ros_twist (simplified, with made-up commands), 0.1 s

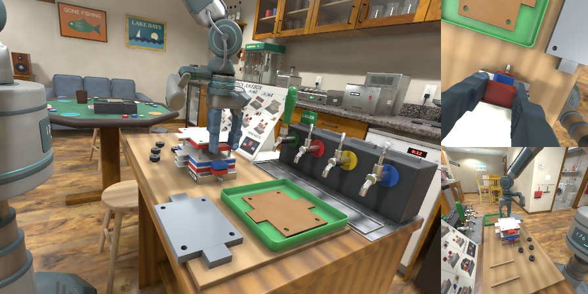R 531 -360 115, 1 0 -100, -100 6 -1, 39. Camera 228 -828 295, 53 79 -30, 84 -53 10

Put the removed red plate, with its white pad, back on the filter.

twist: {linear: {x: 0.020, y: 0.002, z: 0.000}, angular: {x: 0.00, y: 0.00, z: 0.00}}
gripper: {position: 0.029}
